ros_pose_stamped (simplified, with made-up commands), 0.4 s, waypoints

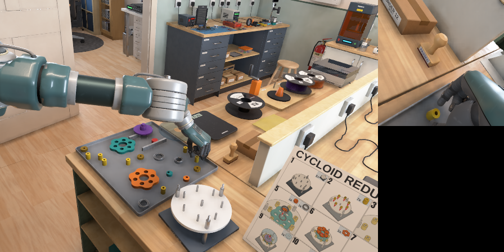R 629 -252 33, 0 -1 -100, 50 -86 1, 14, tips 15 26 125, 15 67 125, 6 44 75, -10 40 66, -21 39 60. Base. Camera -46 -775 659, 65 56 -51, 70 -70 12
pose: {position: {x: 0.6293, y: -0.2521, z: 0.0329}, orientation: {x: 0.965, y: 0.261, z: -0.002, w: 0.004}}
gripper: {position: 0.0144}
thumb: {thumb_x: 0.0152, thumb_y: 0.0262, thumb_z: 0.1247}
index: {index_x: 0.0152, index_y: 0.0674, index_z: 0.1253}
middle: {middle_x: 0.0061, middle_y: 0.0438, middle_z: 0.0746}
ring: {ring_x: -0.0099, ring_y: 0.0401, ring_z: 0.0663}
little: {little_x: -0.0210, little_y: 0.0386, little_z: 0.0595}
base: {forward: 0.0000, left: 0.0000, turn_left: 0.000}

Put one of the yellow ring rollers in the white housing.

pose: {position: {x: 0.6291, y: -0.2516, z: 0.0266}, orientation: {x: 0.965, y: 0.261, z: -0.003, w: 0.005}}
gripper: {position: 0.0141}
thumb: {thumb_x: 0.0153, thumb_y: 0.0262, thumb_z: 0.1248}
index: {index_x: 0.0149, index_y: 0.0679, index_z: 0.1253}
middle: {middle_x: 0.0059, middle_y: 0.0439, middle_z: 0.0741}
ring: {ring_x: -0.0099, ring_y: 0.0401, ring_z: 0.0661}
little: {little_x: -0.0212, little_y: 0.0386, little_z: 0.0591}
